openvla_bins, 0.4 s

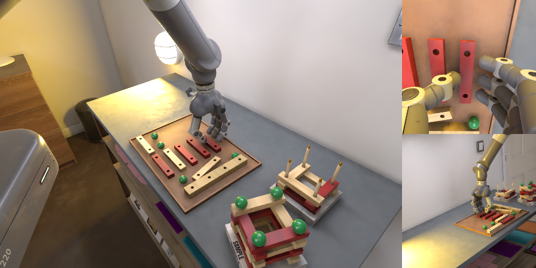R 28 5 806, 9 79 61, 81 -41 42, 24, tips 0 -25 175, 30 23 178, 0 23 178, -30 23 178. Base. Camera 531, -6 -80 -60

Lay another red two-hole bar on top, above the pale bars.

129 134 132 127 127 130 41 128 128 128 128 128 128 128 128 128 128 128 128 128 128 128
